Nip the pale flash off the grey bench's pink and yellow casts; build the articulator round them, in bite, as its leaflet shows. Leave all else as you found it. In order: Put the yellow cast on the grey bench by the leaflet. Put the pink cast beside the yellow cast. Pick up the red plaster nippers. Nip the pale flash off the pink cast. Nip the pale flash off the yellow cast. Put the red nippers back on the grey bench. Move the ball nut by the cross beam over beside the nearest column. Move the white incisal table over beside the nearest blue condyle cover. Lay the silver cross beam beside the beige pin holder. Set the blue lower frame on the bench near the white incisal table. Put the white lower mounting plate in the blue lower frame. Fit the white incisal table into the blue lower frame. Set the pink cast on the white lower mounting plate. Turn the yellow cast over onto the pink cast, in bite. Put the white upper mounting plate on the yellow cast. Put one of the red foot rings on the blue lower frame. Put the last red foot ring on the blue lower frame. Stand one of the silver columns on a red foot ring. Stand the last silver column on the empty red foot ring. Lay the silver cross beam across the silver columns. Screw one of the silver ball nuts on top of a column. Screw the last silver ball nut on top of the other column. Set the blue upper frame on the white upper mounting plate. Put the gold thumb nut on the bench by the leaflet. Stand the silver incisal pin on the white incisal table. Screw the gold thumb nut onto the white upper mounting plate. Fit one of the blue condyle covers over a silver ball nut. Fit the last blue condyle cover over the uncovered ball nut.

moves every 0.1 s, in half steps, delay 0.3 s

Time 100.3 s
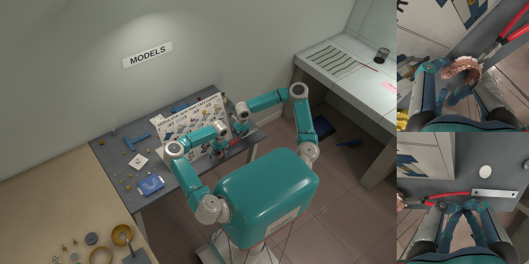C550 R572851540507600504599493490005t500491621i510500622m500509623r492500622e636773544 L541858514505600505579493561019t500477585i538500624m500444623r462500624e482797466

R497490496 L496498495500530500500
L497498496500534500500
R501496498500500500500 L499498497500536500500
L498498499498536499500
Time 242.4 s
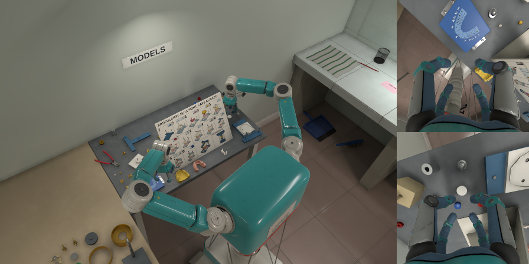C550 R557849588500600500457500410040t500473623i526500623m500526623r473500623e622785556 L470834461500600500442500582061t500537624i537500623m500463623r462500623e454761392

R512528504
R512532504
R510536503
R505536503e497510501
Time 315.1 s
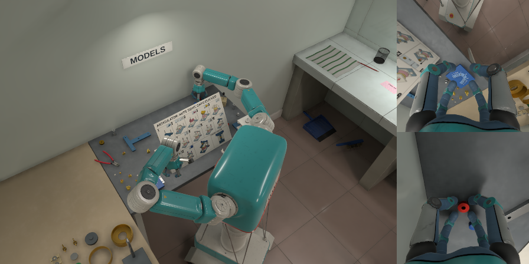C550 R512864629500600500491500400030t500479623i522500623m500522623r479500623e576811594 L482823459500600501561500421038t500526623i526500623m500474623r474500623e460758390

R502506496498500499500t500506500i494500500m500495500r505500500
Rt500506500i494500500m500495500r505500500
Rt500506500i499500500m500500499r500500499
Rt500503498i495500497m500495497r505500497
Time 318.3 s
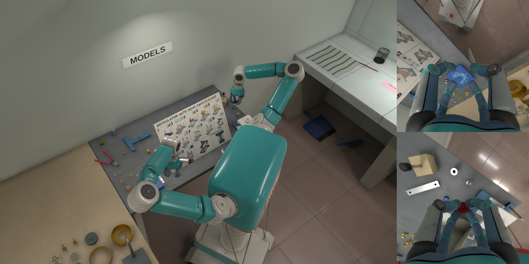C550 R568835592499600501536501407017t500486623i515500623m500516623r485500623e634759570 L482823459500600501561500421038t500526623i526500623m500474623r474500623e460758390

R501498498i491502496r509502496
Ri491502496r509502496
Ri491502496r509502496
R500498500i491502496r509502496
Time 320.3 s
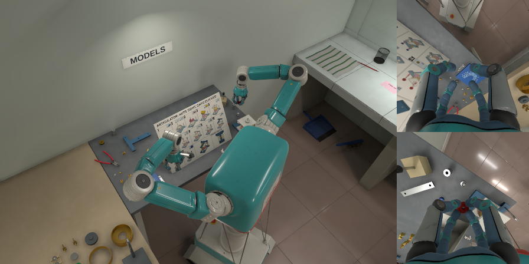C550 R572834591500600501535501406017t500486623i515500623m500516623r485500623e640765569 L483823469501600500552500415038t500526623i526500623m500474623r474500623e455758401

R467498503500492500500i491502496r509502496 B499493481
R465498502500492500500i491502496r509502497 L504498502 B499492481
R465498502502492501500i491502496r509502497 L504496502 B498492479
R464498503501492503500i491502496r509502496 L504496505 B498491479
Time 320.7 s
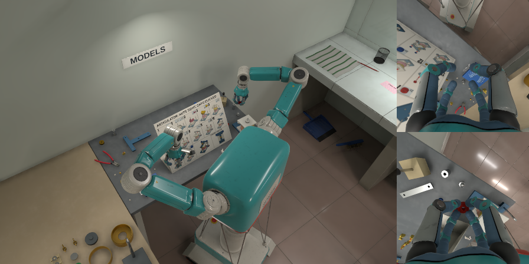C550 R573835591500600500534500406017t500486623i515500623m500516623r485500623e643771572 L484823475501600500546500411038t500526623i526500623m500474623r474500623e451758409

R465498502499492502500i491502496r509502496 L504498505 B498490477
R465496502500492500500i491502496r509502496 L506498506502502501500 B497489477
R460498503500492500500i491502496r509502496 B497488478
R461496501500490500500i491502496r509502496 L504496500 B497487474
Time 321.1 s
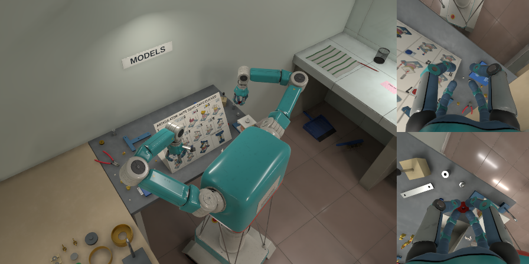C550 R574835591499600501533501406017t500486623i515500623m500516623r485500623e644781574 L485822481501600500540500409038t500526623i526500623m500474623r474500623e448758417

R462498502500490500500i491502496r509502496 L507496504 B497486476
R457500504500490500500i491502496r509502496 L504498505 B497485476
R458498502500492500500i491502496r509502496 L505498503 B497484475
R458498502500490500500i491503496r509503496 B497483476
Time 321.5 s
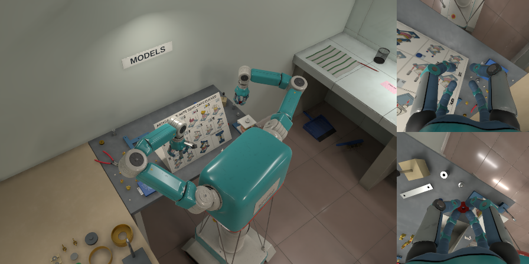C550 R574835591499600500533501406017t500486623i515500623m500516623r485500623e645789575 L488822487500600501533501406038t500526623i526500623m500474623r474500623e446758426

R458498502500490500500i491503496r509503496 L504498500 B497482475
R457498504500490500500i491503496r509503496 L506498501 B497481476
R455498503500490500500i491503496r509503496 L505498503 B497480475
R458496502502490501500i491503496r509503496 L505496503 B497479475
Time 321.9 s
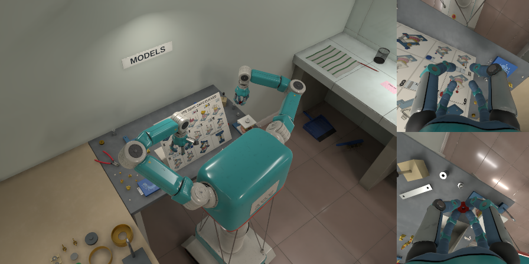C550 R574835591500600500533500406017t500486623i515500623m500516623r485500623e644796575 L491823493500600501526501403038t500526623i526500623m500474623r474500623e444758437

R459498501502490501500i491503496r509503496 L506496501 B497478475
R459498501500492500500i491503496r509503496 B497477475
R461496501500492500500i491503496r509503496 L506498501 B498476475
R460496503500490500500i491503496r509503496 B498475475
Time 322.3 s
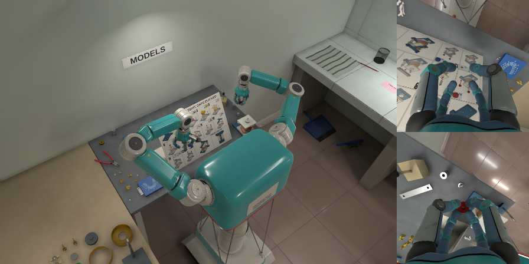C550 R574835591500600501533501406017t500486623i515500623m500516623r485500623e643799573 L494823499501600501519501402038t500526623i526500623m500474623r474500623e443758446

R459498505500490500500i491503496m499491496r509503495 L504498502 B498474478
R456498501500490500500i491503496m499491496r509503495 L501496498 B499473477
R462496498502492501500i491503496m499491496r509503496 L505496498 B500472476
R462498502501492503500i491503496m499491496r509503496 B500471481
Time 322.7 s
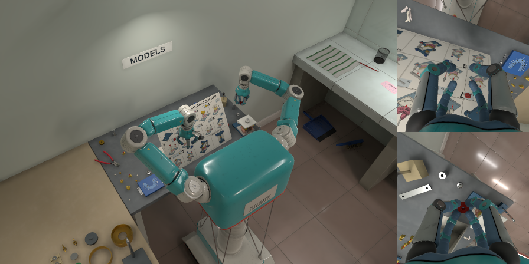C550 R574835591500600500533500406017t500486623i515500623m500516623r485500623e642801570 L498823504501600501512501401038t500526623i526500623m500474623r474500623e443758456

R455498503499490502500i491503496m499491496r509503496 L501498498500498500500 B500470482
R462496500500490500500i491503496m499491496r509503496 L503496495 B500469479
R470496500500492500500i491503496m499491496r509503496 L505496498 B501468479
R472498501500494500500i491503496m499491496r509503496 L506498501 B501468478
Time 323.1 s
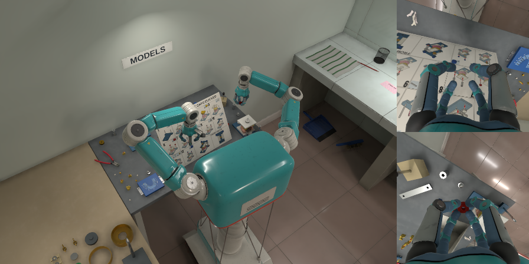C550 R574835591499600500533501406017t500486623i515500623m500516623r485500623e640803568 L501823508501600501506500400038t500526623i526500623m500474623r474500623e443757464

R471498503500494500500i491503496m499491496r509503496 B502467483
R466498500500492500500i491503496m499491496r509503496 B502466482
R471496498502494501500i491503496m499491496r509503496 L502496496 B503465484
R470496500502494501500i491503496m499491496r509503496 B503465484
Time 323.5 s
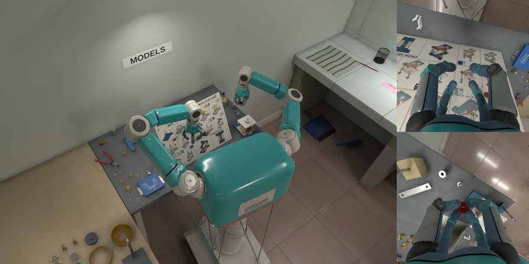C550 R574835590500600500534500406017t500486623i515500623m500516623r485500623e639803565 L505823511501600500501500400038t500526623i526500623m500474623r474500623e444757471

R477496501500494500500i491503496m499491496r509503496 L502498496 B504464486
R473498499500494500500i491503496m499491496r509503496 L500498496500498500500 B505464486
R479496500500494500500t500503498i491503496m499491496r509503496 B505463489
R474498502500494500500i491503496m499491496r509503496 L499498497500498500500 B505462496
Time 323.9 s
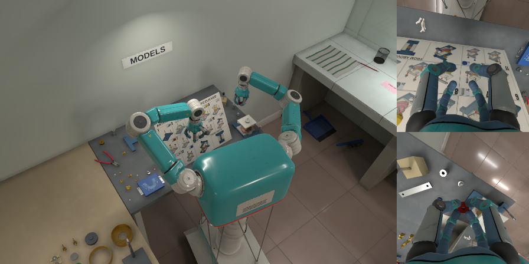C550 R573835590499600501534501406017t500486623i515500623m500516623r485500623e638803562 L508823513501600501496501400038t500526623i526500623m500474623r474500623e445757476

R471496498500494500500i491503496m499491496r509503496 L497496494500498500500 B505462495
R480498499i491503496m499490496r509503496 B505462494
R491498500502498501500i491503496m499490496r509503496 L502498496 B505462495
R492496498502498501500i491503496m499491496r509503496 L502498496 B505461495
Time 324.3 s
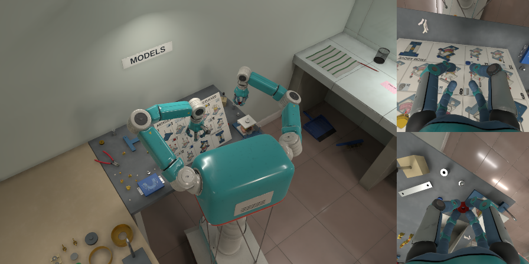C550 R572835590500600500535500406017t500485623i515500623m500516623r485500623e636803561 L509823515501600500494500400038t500526623i526500623m500474623r474500623e446757480

R492496498500498500500i491503496m499491496r509503496 L501498498500498500500 B504461496
R494496499i491503496m499491496r509503496 L499498497
R496496498500498500500i491503496m499491496r509503496
R501498498i491503496m499491496r509503496
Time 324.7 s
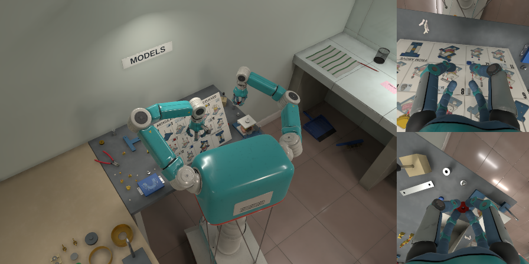C550 R571835590500600501535501406017t500485623i515500623m500516623r485500623e635803560 L510823515501600500493500400038t500526623i526500623m500474623r474500623e446757482

R501498498i491503496m499491496r509503496
R498498499i491503496m499491496r509503496 L499496497
R496498498i491503496m499491496r509503496
Ri491503496m499491496r509503496 L499498497
